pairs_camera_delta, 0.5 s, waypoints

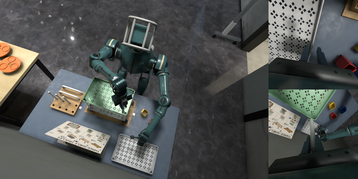R -68 106 859, 3 63 78, 88 -38 27, 16. L 50 435 1179, -11 41 91, 30 -86 42, 26. Base. Camera 1949, 10 -41 -91

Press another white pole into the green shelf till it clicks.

R: position x=+18 y=+7 z=+17 rotation rx=+0.6 ry=+0.6 rz=-0.2 grip=-16 | L: position x=+0 y=+0 z=+0
